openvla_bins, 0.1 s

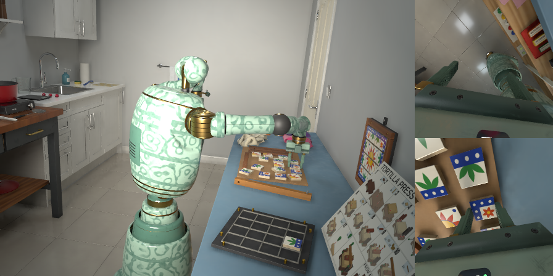R 442 137 1672, -7 96 26, 97 12 -19, 49. L -72 -127 1972, -7 96 27, 44 27 -86, 110. Base. Camera 569, 7 -96 -26

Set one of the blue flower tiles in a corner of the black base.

128 124 126 128 129 128 91 128 128 128 128 128 128 255 128 128 128
